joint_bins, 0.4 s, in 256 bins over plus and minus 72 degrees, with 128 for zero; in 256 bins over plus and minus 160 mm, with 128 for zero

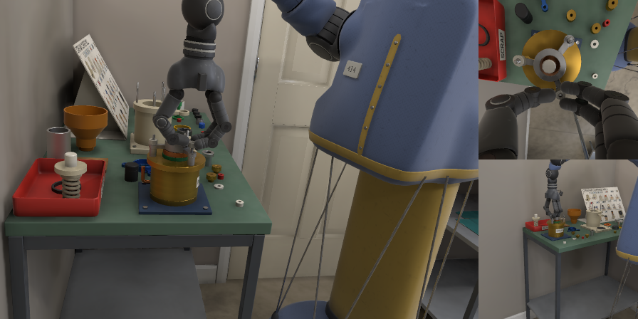R joints 124 15 -119 113 -60 23 18, 659 31 140, 0 0 -100, -98 21 0, 6, tips 0 -16 158, 15 13 160, -15 13 160. Torso joints 625. Camera 1015 742 400, -53 -78 -33, -85 52 13

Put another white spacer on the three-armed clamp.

127 127 127 128 129 127 129 4 128 128 128 128 128 128 128 128 128 129
